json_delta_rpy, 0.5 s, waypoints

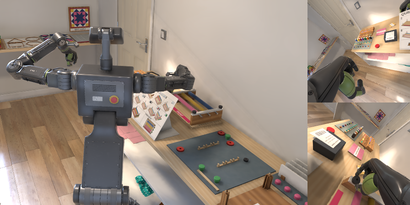R 622 -393 932, -1 0 -100, 88 48 0, 10, tips 6 28 124, 21 62 125, 6 44 72, -10 41 64, -21 40 58. L 400 267 1168, 0 -1 -100, -96 27 0, 16, tips 17 -26 107, 17 -69 108, 6 -44 74, -10 -40 66, -22 -39 60. Base. Camera -1486 -201 1857, 90 -3 -44, -1 -100 6

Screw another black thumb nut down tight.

{"right": {"position": {"x": 0.0, "y": 0.2, "z": 0.4}, "rotation": {"roll": 0.0, "pitch": 0.0, "yaw": -0.1}, "grip": 0.19, "thumb": {"thumb_x": 7.3, "thumb_y": -5.6, "thumb_z": 0.4}, "index": {"index_x": -5.1, "index_y": 6.6, "index_z": 0.3}, "middle": {"middle_x": 0.0, "middle_y": 0.0, "middle_z": -0.3}, "ring": {"ring_x": -0.1, "ring_y": 0.0, "ring_z": -0.7}, "little": {"little_x": 0.4, "little_y": 0.0, "little_z": -0.5}}, "left": {"position": {"x": -0.1, "y": 0.2, "z": 0.0}, "thumb": {"thumb_x": -0.1, "thumb_y": 0.0, "thumb_z": 0.0}, "index": {"index_x": 0.1, "index_y": 0.3, "index_z": 0.1}, "middle": {"middle_x": 0.0, "middle_y": 0.0, "middle_z": 0.1}, "ring": {"ring_x": -0.1, "ring_y": 0.6, "ring_z": -0.2}, "little": {"little_x": 1.0, "little_y": 0.0, "little_z": -0.5}}}
